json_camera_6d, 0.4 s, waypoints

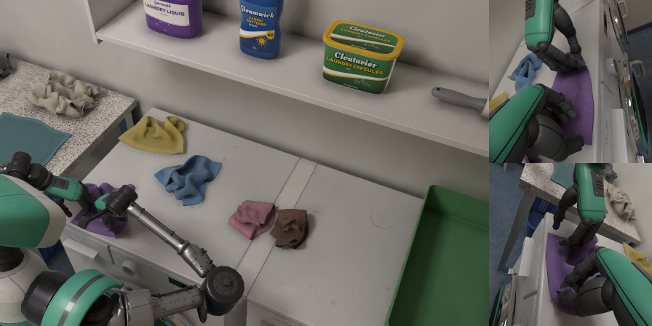R -382 176 1432, 0 69 72, -63 -56 53, 0, tips 17 37 125, 21 51 126, 5 51 124, -12 43 120, -27 49 110. L -496 148 1479, 1 69 73, -100 6 -4, 27, tips 15 -26 125, 22 -68 125, 4 -68 126, -12 -68 122, -28 -71 109. Base. Camera 2066, 0 -69 -72
{"right": {"position": [-0.382, 0.176, 1.432], "rotation": [-0.777, 0.454, -0.437, -0.630, -0.564, 0.535], "gripper": 0.000, "thumb": [0.017, 0.037, 0.125], "index": [0.021, 0.051, 0.126], "middle": [0.005, 0.051, 0.124], "ring": [-0.012, 0.043, 0.120], "little": [-0.027, 0.049, 0.110]}, "left": {"position": [-0.496, 0.148, 1.479], "rotation": [0.070, 0.723, -0.687, -0.997, 0.059, -0.039], "gripper": 0.027, "thumb": [0.015, -0.026, 0.125], "index": [0.022, -0.068, 0.125], "middle": [0.004, -0.068, 0.126], "ring": [-0.012, -0.068, 0.122], "little": [-0.028, -0.071, 0.109]}, "base": [0.000, 0.000, 0.000]}

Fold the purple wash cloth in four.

{"right": {"position": [-0.382, 0.176, 1.432], "rotation": [-0.778, 0.453, -0.435, -0.628, -0.565, 0.536], "gripper": 0.000, "thumb": [0.020, 0.076, 0.103], "index": [0.019, 0.029, 0.115], "middle": [0.005, 0.043, 0.119], "ring": [-0.012, 0.043, 0.119], "little": [-0.028, 0.049, 0.110]}, "left": {"position": [-0.496, 0.160, 1.490], "rotation": [0.070, 0.722, -0.689, -0.997, 0.070, -0.028], "gripper": 0.026, "thumb": [0.015, -0.026, 0.125], "index": [0.021, -0.068, 0.125], "middle": [0.004, -0.068, 0.126], "ring": [-0.012, -0.068, 0.122], "little": [-0.028, -0.071, 0.109]}, "base": [0.000, 0.000, 0.000]}
